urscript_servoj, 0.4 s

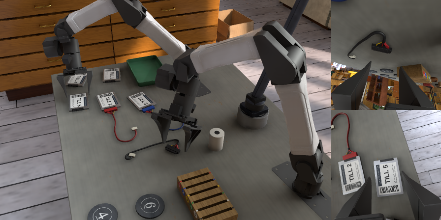R joints -27 46 70 72 58 72, 488 -376 861, 14 53 -84, 98 -21 3, 75. L joints 59 23 96 62 128 93, 307 26 865, 52 34 -78, -55 84 0, 69. Camera 660 650 1534, -36 -71 -61, -89 46 -1
servoj([-0.4699, 0.8040, 1.2275, 1.2496, 1.0082, 1.2631]) # right
rq_move(0) # right
servoj([1.0302, 0.4089, 1.6743, 1.0895, 2.2386, 1.6168]) # left
rq_move(20) # left

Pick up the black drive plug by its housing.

servoj([-0.5359, 0.8809, 1.1469, 1.3161, 0.9929, 1.2048]) # right
servoj([1.0894, 0.4645, 1.6495, 1.0793, 2.2601, 1.6358]) # left
rq_move(40) # left
